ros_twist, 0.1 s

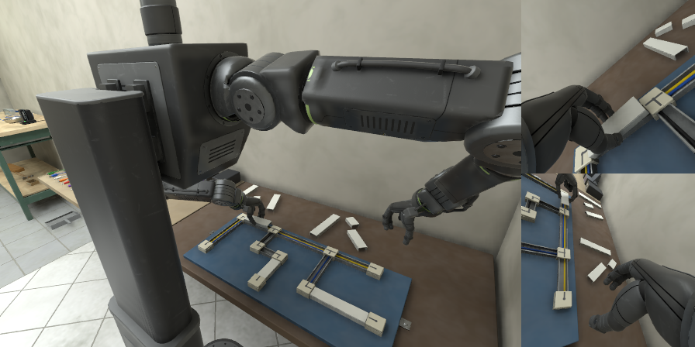R 358 -397 140, 0 0 -100, 64 77 0, 50, tips 13 8 104, 20 71 105, 5 71 106, -8 34 56, -18 33 50. L 336 44 33, 15 -7 -99, -99 2 -15, 24, tips 13 -20 104, 19 -57 105, 5 -57 105, -9 -35 47, -18 -35 42. Base. Camera -282 -465 580, 72 56 -42, 60 -80 -5

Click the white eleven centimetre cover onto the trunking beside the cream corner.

right_twist: {linear: {x: 0.000, y: 0.000, z: 0.000}, angular: {x: 0.00, y: 0.00, z: 0.00}}
right_gripper: {position: 0.050}
right_thumb: {thumb_x: 0.000, thumb_y: 0.000, thumb_z: 0.000}
right_index: {index_x: 0.000, index_y: 0.000, index_z: 0.000}
right_middle: {middle_x: 0.000, middle_y: 0.000, middle_z: 0.000}
right_ring: {ring_x: 0.000, ring_y: 0.000, ring_z: 0.000}
right_little: {little_x: 0.000, little_y: 0.000, little_z: 0.000}
left_twist: {linear: {x: 0.008, y: -0.011, z: -0.023}, angular: {x: 0.27, y: 0.03, z: 0.02}}
left_gripper: {position: 0.009}
left_thumb: {thumb_x: 0.000, thumb_y: 0.000, thumb_z: 0.000}
left_index: {index_x: 0.000, index_y: 0.000, index_z: 0.000}
left_middle: {middle_x: 0.000, middle_y: 0.000, middle_z: 0.000}
left_ring: {ring_x: 0.000, ring_y: 0.000, ring_z: 0.000}
left_little: {little_x: 0.000, little_y: 0.000, little_z: 0.000}
cmd_vel: {linear: {x: 0.000, y: 0.000}, angular: {z: 0.00}}
